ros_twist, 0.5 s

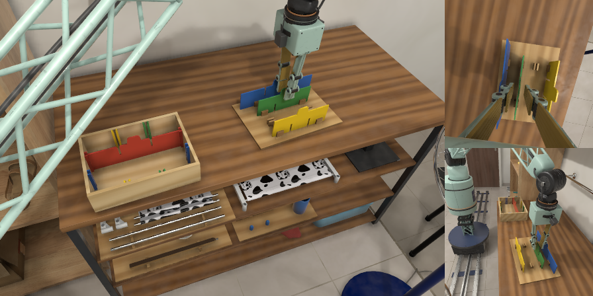R 590 -830 93, 0 0 -100, -100 -8 0, 32. Camera -143 -349 784, 61 -23 -76, -33 -94 2

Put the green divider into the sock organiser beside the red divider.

twist: {linear: {x: 0.000, y: 0.000, z: 0.000}, angular: {x: 0.00, y: 0.00, z: 0.00}}
gripper: {position: 0.000}
